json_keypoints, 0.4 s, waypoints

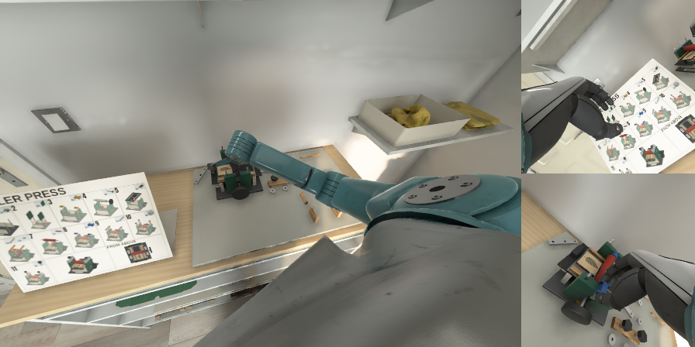R 515 -241 1029, 2 1 -100, 92 -39 1, 22, tips 14 29 124, 24 65 125, 7 67 124. L 449 294 1184, 43 -20 -88, -80 37 -47, 40, tips 15 -19 124, 24 -75 125, 6 -74 125. Base. Head -36 47. Camera 94 -47 1503, 55 -40 -73, -59 -81 0
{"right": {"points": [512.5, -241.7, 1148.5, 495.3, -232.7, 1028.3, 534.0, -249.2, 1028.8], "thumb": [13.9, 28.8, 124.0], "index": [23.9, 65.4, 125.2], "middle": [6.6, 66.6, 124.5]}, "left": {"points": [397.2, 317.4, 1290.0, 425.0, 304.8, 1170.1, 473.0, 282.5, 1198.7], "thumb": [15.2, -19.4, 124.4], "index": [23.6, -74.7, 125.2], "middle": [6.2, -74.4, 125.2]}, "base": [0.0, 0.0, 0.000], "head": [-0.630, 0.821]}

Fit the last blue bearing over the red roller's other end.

{"right": {"points": [512.1, -242.6, 1144.3, 501.8, -236.6, 1024.2, 526.6, -247.2, 1024.6], "thumb": [15.9, 45.9, 119.0], "index": [22.6, 56.0, 122.7], "middle": [5.9, 59.3, 122.0]}, "left": {"points": [397.6, 317.4, 1290.0, 425.4, 304.8, 1170.1, 473.3, 282.6, 1198.6], "thumb": [15.2, -19.0, 124.6], "index": [23.6, -74.0, 125.7], "middle": [6.6, -74.4, 125.4]}, "base": [-0.1, -0.2, 0.000]}
